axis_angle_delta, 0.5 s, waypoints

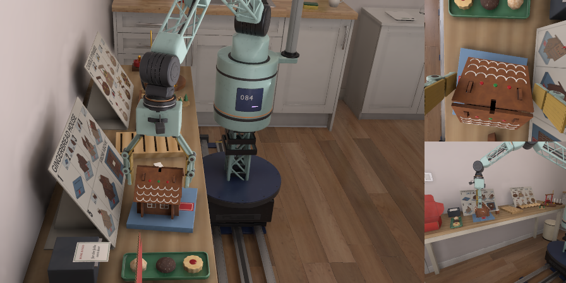R 973 -428 126, 10 -1 -100, -13 -99 0, 151. Base. Camera 2137 -440 944, -86 12 -50, 10 99 6

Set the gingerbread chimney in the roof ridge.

position: -1.5 -0.1 6.8; rotation: -0.78 -0.07 0.62 10.6; gripper: 14.7
base: 0.0 0.0 0.0
